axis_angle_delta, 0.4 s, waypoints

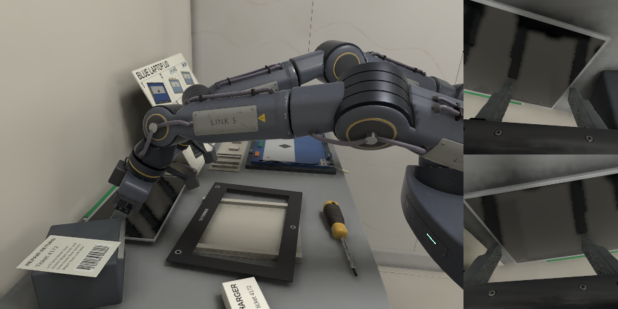R 787 -40 29, 56 -1 -83, 9 99 4, 108. L 798 134 30, 52 0 -85, -12 99 -8, 75. Base. Camera 528 688 396, 8 -92 -37, -100 -9 1

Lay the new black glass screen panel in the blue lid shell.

right position: 0.1 0.6 0.1; rotation: 0.90 -0.37 0.22 0.1; gripper: 10.8
left position: 0.0 -0.6 0.0; rotation: -0.73 0.29 -0.62 0.1; gripper: 7.5
base: 0.0 0.0 0.0
